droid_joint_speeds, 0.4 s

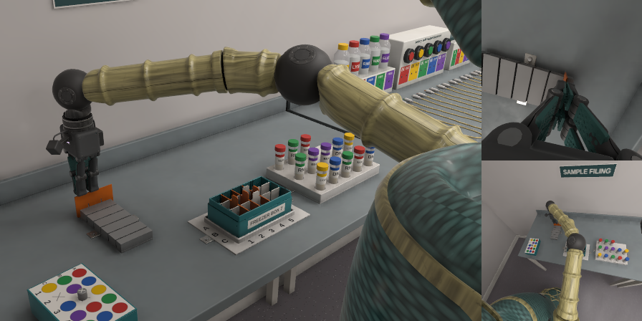R joints 105 -9 66 52 -61 -80 -48, 862 267 80, 0 0 -100, 97 22 0, 1. Torso joints 558. Base. Camera -213 491 669, 77 -46 -44, -50 -87 3

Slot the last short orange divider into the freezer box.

[0.12, 0.01, 0.09, -0.04, 0.04, -0.15, -0.02, 1.00, 0.000, 0.000, 0.000, 0.000]
